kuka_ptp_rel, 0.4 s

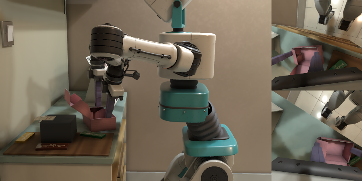R joints 84 30 -80 106 -92 97 -132, 420 -91 72, 0 2 -100, -46 89 2, 0. L joints 107 46 -111 138 -102 54 -56, 342 63 67, 20 -37 -91, -42 80 -42, 0. Torso joints 288. Base. Camera 104 1290 412, 10 -98 -19, -99 -10 1

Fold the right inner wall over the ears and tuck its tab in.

R: PTP_REL {A1 0.47, A2 -2.99, A3 -0.48, A4 0.16, A5 -0.23, A6 0.78, A7 2.75}
R: GRIP(0.2)
